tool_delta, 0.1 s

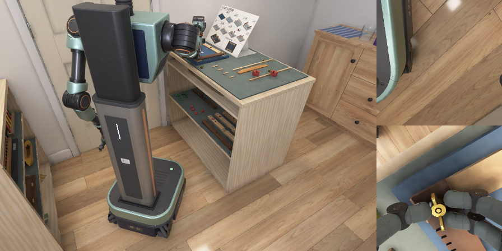R 67 637 1544, 0 100 0, -4 0 100, 11, tips 0 -16 130, 12 12 131, -12 12 131. L -516 1111 1100, -6 100 1, -96 -6 29, 126, tips 0 75 145, 12 -74 147, -12 -74 147. Base. Camera 1480, 0 62 78, 100 0 0

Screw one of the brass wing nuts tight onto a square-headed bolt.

R499500500500500531498t500498500i500495500m500495500 L500500500500500500500 B500500500
